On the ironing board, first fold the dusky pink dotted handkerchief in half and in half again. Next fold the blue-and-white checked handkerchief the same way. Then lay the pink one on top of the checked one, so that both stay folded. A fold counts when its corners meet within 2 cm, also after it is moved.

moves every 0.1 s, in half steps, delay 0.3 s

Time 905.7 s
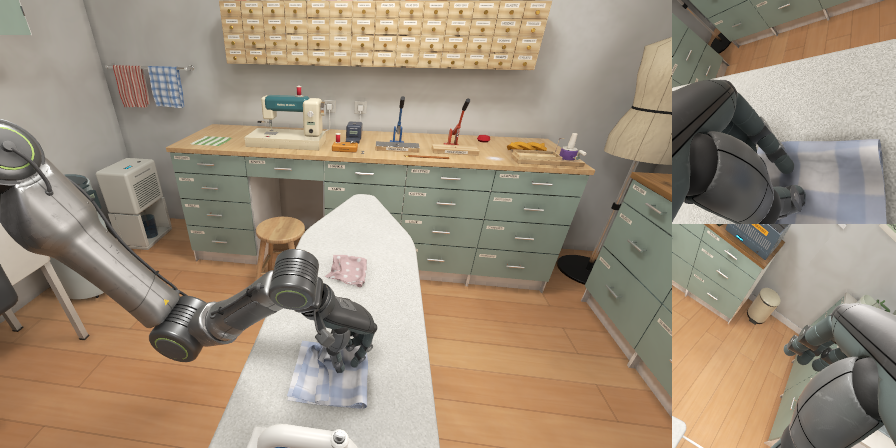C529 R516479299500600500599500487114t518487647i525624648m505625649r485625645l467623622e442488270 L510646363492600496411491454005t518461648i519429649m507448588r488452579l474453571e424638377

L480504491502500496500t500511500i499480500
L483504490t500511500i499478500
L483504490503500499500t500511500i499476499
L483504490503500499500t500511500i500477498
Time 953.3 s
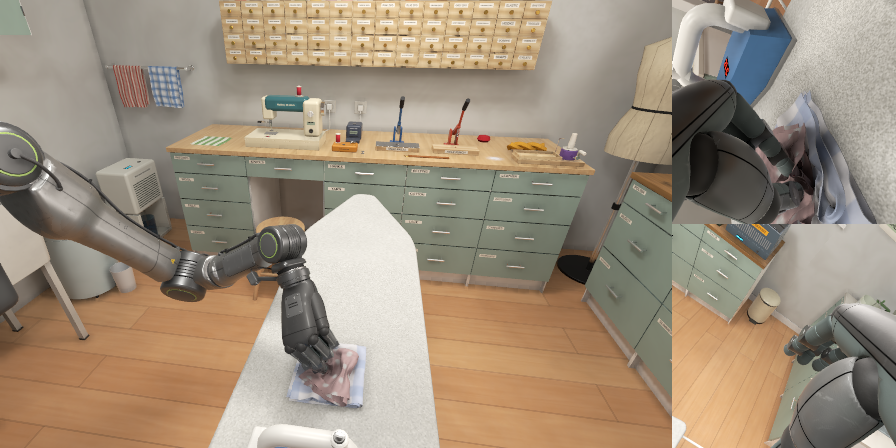C529 R516479299500600500599500487114t518487647i525624648m505625649r485625645l467623622e442488270 L497645363547588500504498600004t518460648i519428649m508448585r488451574l475453567e410635417

L498498510496502500500t500501500i500501500r500501503l501500502
L498498510l501500502
L499498508t501502500
L498496504498502499500
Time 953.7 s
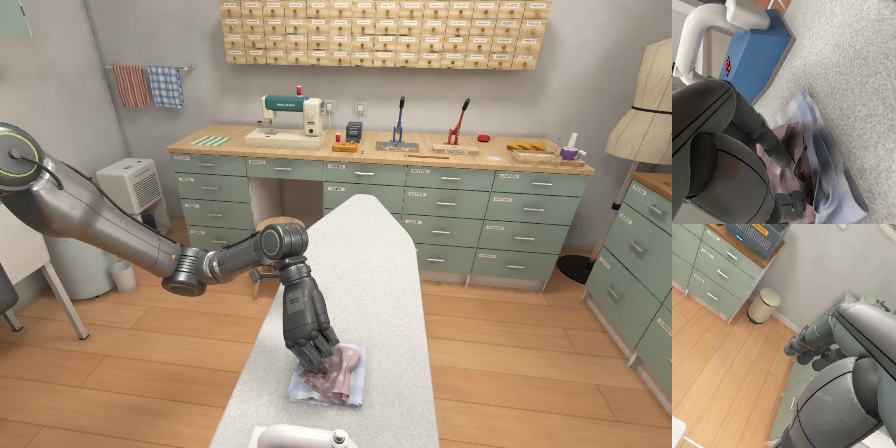C529 R516479299500600500599500487114t518487647i525624648m505625649r485625645l467623622e442488270 L497645365547588498505500600013t518466648i518422649m507448588r488451577l474453569e410634420

L499488502
L498476499
L498466499
L496460498t500499500
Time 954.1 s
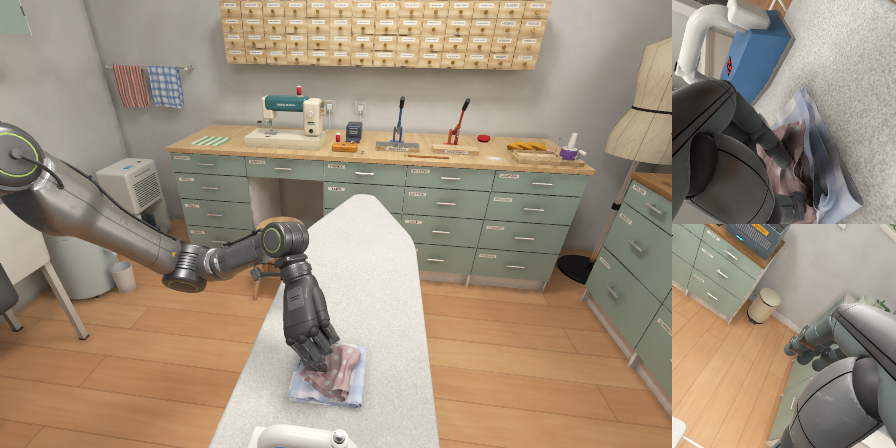C529 R516479299500600500599500487114t518487647i525624648m505625649r485625645l467623622e442488270 L497645367547588496506501600015t518467648i518422649m507448588r488452578l475453571e409633423

L496460498
L499462497
L499472497
hold
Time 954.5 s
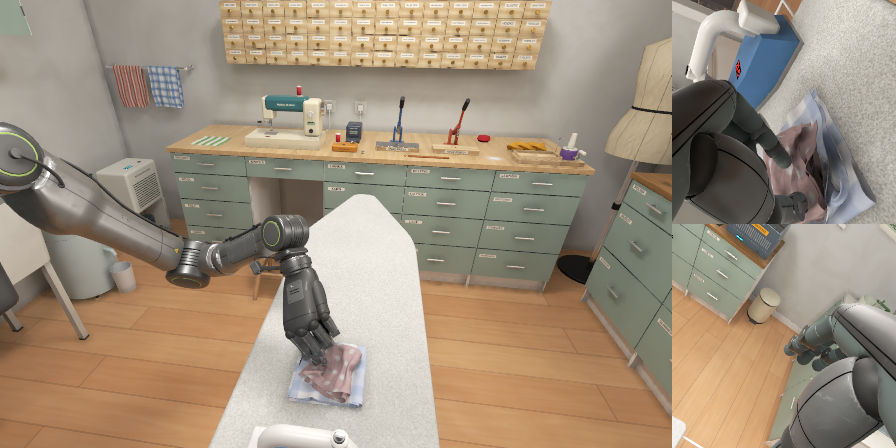C529 R516479299500600500599500487114t518487647i525624648m505625649r485625645l467623622e442488270 L497640367547588496506501600015t518467648i518422649m507448588r488452578l475453571e411631424

hold
hold
hold
L496494498497490503500
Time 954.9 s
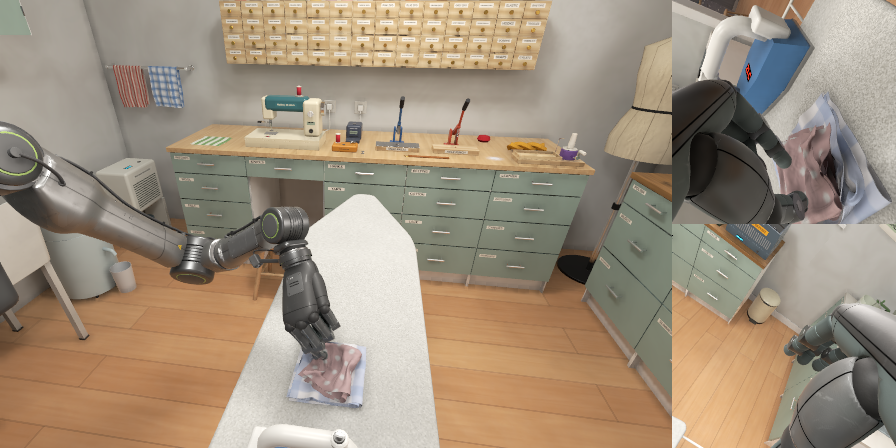C529 R516479299500600500599500487114t518487647i525624648m505625649r485625645l467623622e442488270 L497636367547588496506501600014t518467648i518422649m507448588r488452578l475453571e413629426

L496492498491480505500
L494488499488468508500
L494486499483462510500
L494486499482458512500
L495484498480456511500
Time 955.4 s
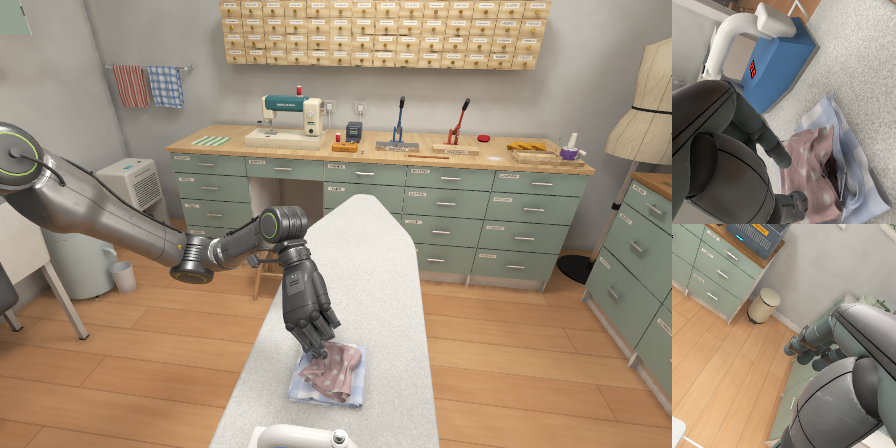C529 R516479299500600500599500487114t518487647i525624648m505625649r485625645l467623622e442488270 L497636367546589496501504600014t518467648i518422649m507448588r488452578l475453571e413629426

L493486497482454512500i501500500
L493486497480454511500
L493486497480454511500
L494484499480454511500
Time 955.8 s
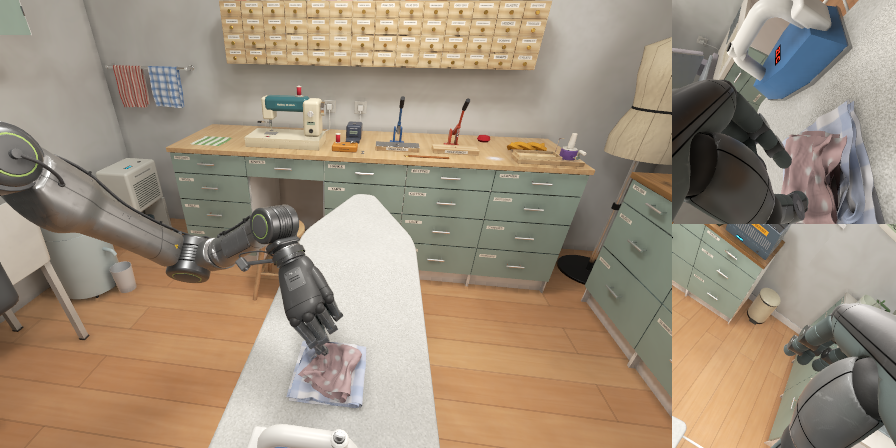C529 R516479299500600500599500487114t518487647i525624648m505625649r485625645l467623622e442488270 L496634367541591497478513597014t518467648i518422649m507448588r488452578l475453571e410630428

L494486499482454512500i499500500
L494484499482456512500
L494486499482456512500
L494484499482456512500
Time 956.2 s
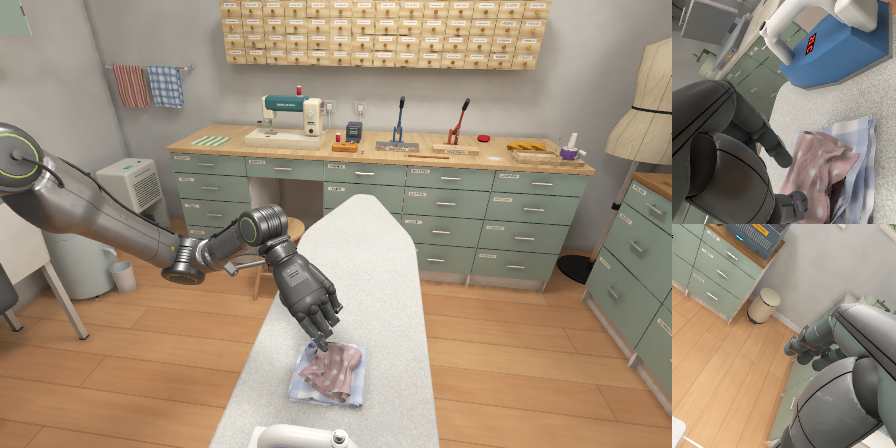C529 R516479299500600500599500487114t518487647i525624648m505625649r485625645l467623622e442488270 L495632367536593497454521586014t518467648i519422649m507448588r488452578l475453571e406631428

L494486499482454512500
L492486499482454512500
L492486499482454512500
L494486499482456512500
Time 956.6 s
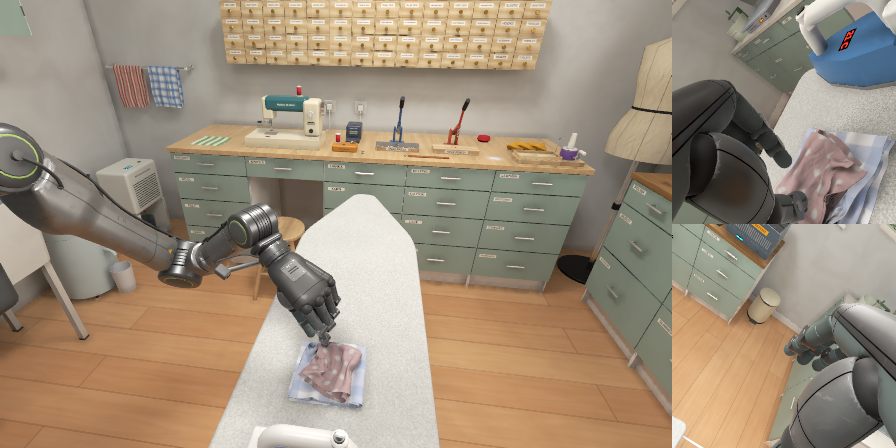C529 R516479299500600500599500487114t518487647i525624648m505625649r485625645l467623622e442488270 L494630367530595495433525570014t518467648i518422650m507448588r488452578l475453571e405633427

L494488499484460511500
L494488499486466507500
L496492498491478505500
L496494498
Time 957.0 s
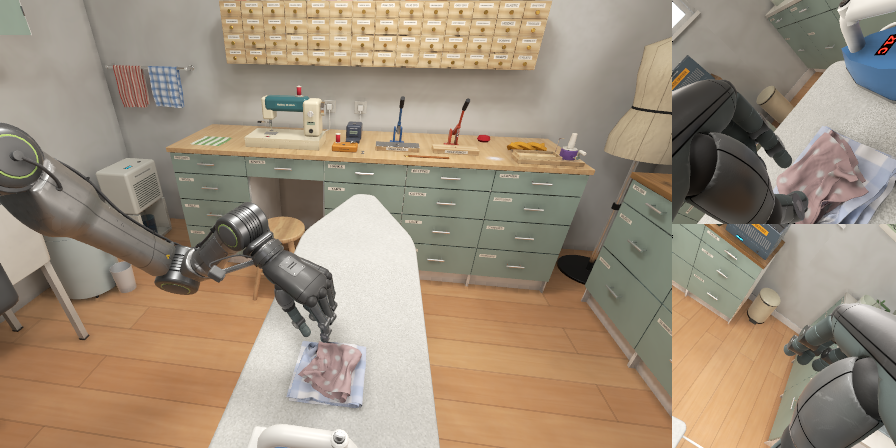C529 R516479299500600500599500487114t518487647i525624648m505625649r485625645l467623622e442488270 L493629367526596492417526549014t518467648i518422650m507448588r488452578l475453571e404635423

hold
hold
hold
L488512488505500509500
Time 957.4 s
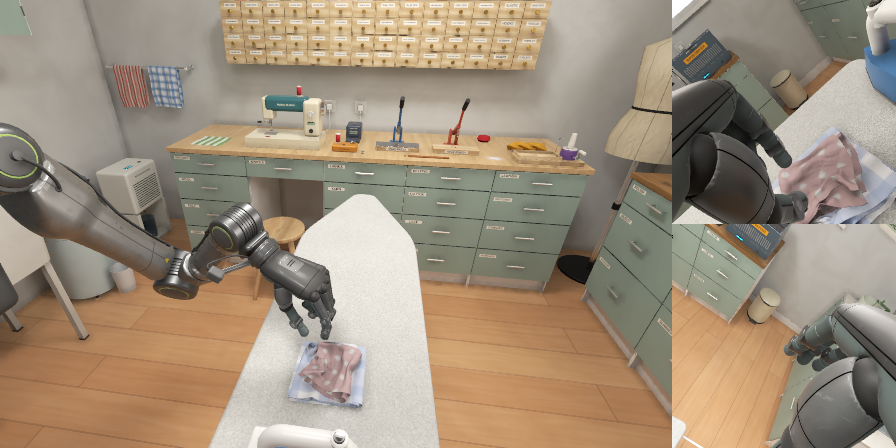C529 R516479299500600500599500487114t518487647i525624648m505625649r485625645l467623622e442488270 L493628367524597490411526537014t518467648i518422650m507448588r488452578l475453571e404637420

L476526474509500519500
L464542462513500530500
L460548456515500535500
L463546460514500532500
L472540470513500525500
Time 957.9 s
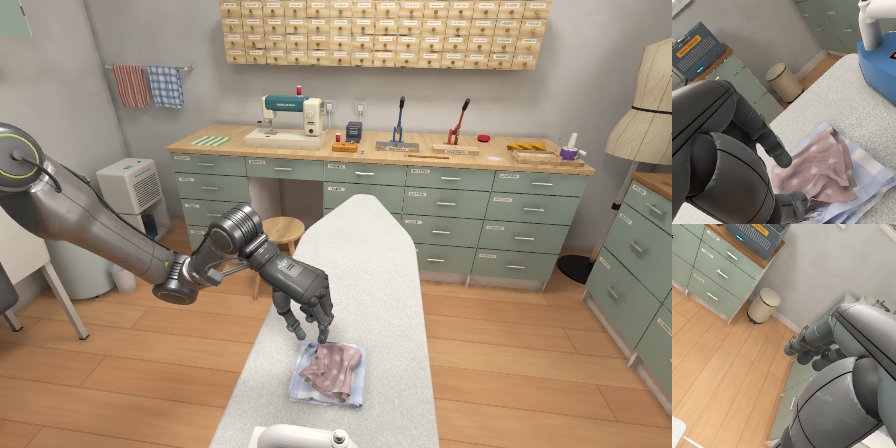C529 R516479299500600500599500487114t518487647i525624648m505625649r485625645l467623622e442488270 L491630365519598492410520538014t518467648i518422650m507448588r488452578l475453571e405638417

L482532481
L489530491
L493528495
L497528497
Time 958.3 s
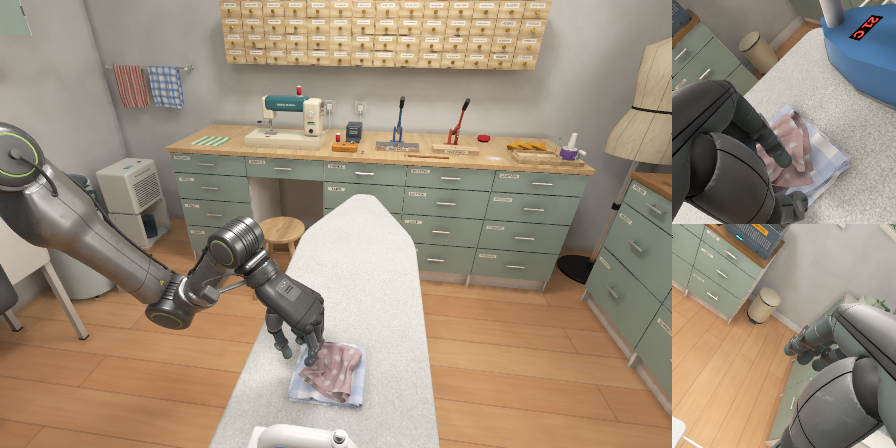C529 R516479299500600500599500487114t518487647i525624648m505625649r485625645l467623622e442488270 L485638360503600499408503538014t518467648i518422650m507448588r488452578l475453571e408642402

L501528498
L501526498
L499520497
L498510499500500500500
